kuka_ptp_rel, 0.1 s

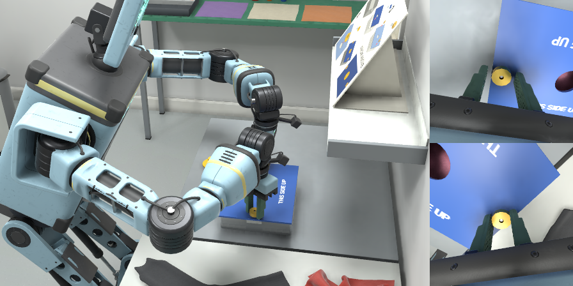R joints 103 30 -72 97 -102 101 12, 523 -138 91, 0 0 -100, 78 -62 0, 27. L joints 110 24 -81 90 -98 95 -122, 536 94 92, 0 0 -100, -12 -99 0, 43. Torso joints 387. Base. Camera 597 -1306 1041, -13 84 -53, 99 13 -2

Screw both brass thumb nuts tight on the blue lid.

R: GRIP(21.4)
L: PTP_REL {A1 -0.36, A2 -0.14, A3 0.48, A4 -0.12, A5 -0.36, A6 0.33, A7 10.57}
